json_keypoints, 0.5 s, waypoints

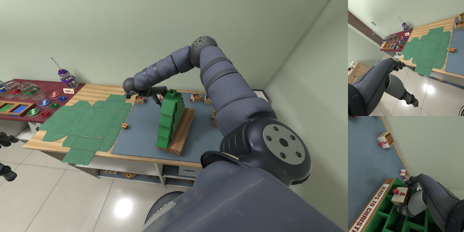R 490 -342 159, -56 -31 -77, 48 -88 0, 58, tips 15 10 125, 24 83 126, 6 83 125, -10 42 58, -22 41 52. L 460 180 332, 0 0 -100, -100 0 0, 96, tips 15 12 123, 21 -106 124, 4 -106 125, -13 -107 122, -28 -104 102. Base. Head -42 50. Camera 108 -51 617, 48 -43 -77, -67 -74 0
{"right": {"points": [557.1, -304.5, 251.2, 471.4, -307.7, 158.6, 508.9, -376.0, 159.0], "thumb": [14.7, 10.4, 124.6], "index": [23.7, 83.3, 125.5], "middle": [6.4, 83.4, 125.3], "ring": [-9.6, 41.9, 58.0], "little": [-21.9, 40.9, 52.4]}, "left": {"points": [459.8, 180.0, 451.9, 401.7, 179.9, 332.0, 517.7, 180.0, 331.8], "thumb": [15.1, 12.0, 123.1], "index": [21.1, -105.7, 124.2], "middle": [4.0, -106.2, 125.3], "ring": [-12.5, -106.9, 121.5], "little": [-28.1, -104.4, 102.2]}, "base": [0.0, 0.0, 0.000], "head": [-0.730, 0.871]}

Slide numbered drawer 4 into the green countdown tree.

{"right": {"points": [564.9, -300.6, 252.0, 479.1, -303.6, 159.5, 516.7, -372.2, 159.8], "thumb": [14.7, 10.6, 124.6], "index": [23.7, 84.2, 125.5], "middle": [6.4, 84.4, 125.3], "ring": [-9.6, 39.4, 64.2], "little": [-21.4, 39.5, 58.5]}, "left": {"points": [459.7, 179.9, 451.9, 401.6, 179.8, 332.0, 517.6, 179.9, 331.9]}}
